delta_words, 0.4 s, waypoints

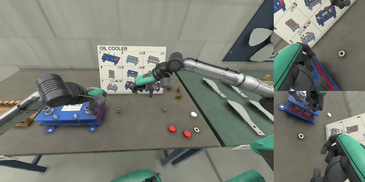R 34 334 323, -1 100 1, -95 -1 31, 21, tips 17 22 106, 17 73 107, 6 43 74, -10 40 66, -22 39 59. L -156 352 259, 0 100 -1, -20 -1 -98, 22, tips 16 -21 107, 17 -72 108, 6 -43 75, -10 -40 66, -22 -39 60. Base. Head -15 36. Camera 1297, 2 68 73, 100 -3 0

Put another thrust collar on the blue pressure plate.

R right 142 down 73 near 3 cw 9 open 1t500500500i500500500m500500500r500500499l500500500 L right 70 down 65 away 42 cw 1 close 1t500501500i499500500m500500500r500500500l500499500 B500500500
